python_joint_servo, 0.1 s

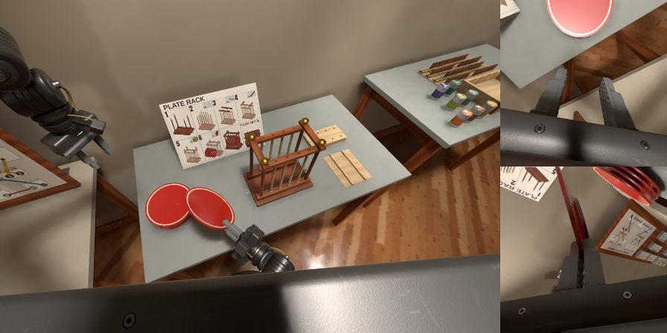R joints -11 15 -55 100 11 7 -43, 335 58 926, 70 72 -4, -53 48 -70, 4. L joints 118 50 -127 111 -69 11 -149, 481 380 1132, 0 0 -100, -89 45 0, 40. Torso joints 896. Base. Head -4 56. Camera 121 -5 1579, 56 -4 -83, -8 -100 0
right.servo_j([-0.199, 0.262, -0.964, 1.744, 0.191, 0.117, -0.759])
right.gripper.move(0.004)
left.servo_j([2.063, 0.866, -2.220, 1.939, -1.212, 0.198, -2.604])
left.gripper.move(0.040)
torso.move(0.896)
base.move(0.000, 0.000, 0.000)
head.move(-0.075, 0.979)

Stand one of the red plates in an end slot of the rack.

right.servo_j([-0.347, 0.276, -0.896, 1.817, 0.242, 0.179, -0.564])
right.gripper.move(0.000)
left.servo_j([2.063, 0.867, -2.220, 1.940, -1.212, 0.197, -2.603])
base.move(0.000, 0.000, -0.001)
head.move(-0.073, 0.979)
